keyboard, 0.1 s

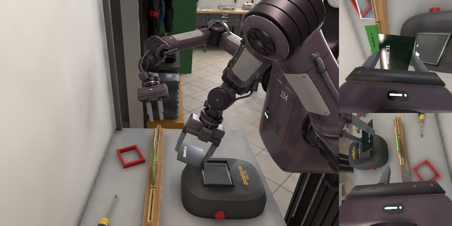R -43 463 785, 16 78 -60, -97 24 6, 28. L 80 493 620, -36 93 -3, 93 35 -14, 89. Base. Camera 666, 1 49 87, 100 -1 0

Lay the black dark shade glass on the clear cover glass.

R> d1 f12 w7 i1 q1 j3 L> d14 f9 s3 q1 l4 x6
